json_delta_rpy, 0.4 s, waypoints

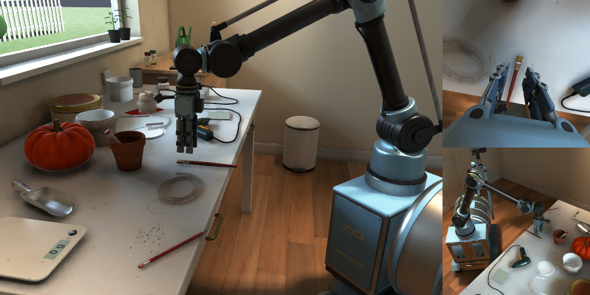R 539 684 70, 2 2 -100, 72 -69 0, 38. Camera -386 1172 497, 77 -51 -39, -55 -83 0

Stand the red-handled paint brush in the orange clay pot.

{"arm": {"position": {"x": -2.9, "y": -5.8, "z": -39.9}, "rotation": {"roll": -1.0, "pitch": 1.3, "yaw": -0.5}}}
